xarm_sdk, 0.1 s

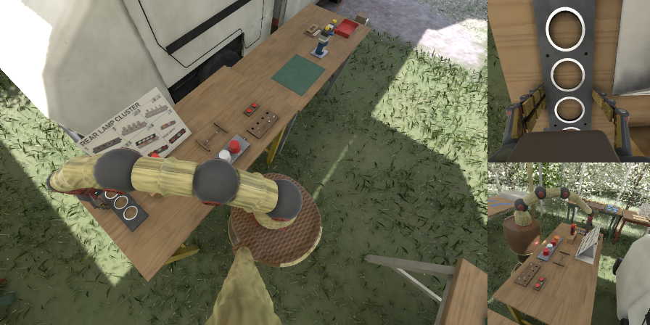R 562 570 13, 0 -1 -100, 22 -98 1, 99. Base. Camera 25 164 896, 31 -24 -92, -60 -80 1
arm.set_servo_cartesian([561.6, 569.5, 13.5, 179.6, 0.1, 12.7])
arm.set_gripper_position(641)
base.move(0.0, 0.0, 0.0)

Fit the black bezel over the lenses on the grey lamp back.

arm.set_servo_cartesian([560.9, 569.1, 18.2, 179.9, -0.1, 12.7])
arm.set_gripper_position(591)
base.move(0.0, -0.1, 0.0)
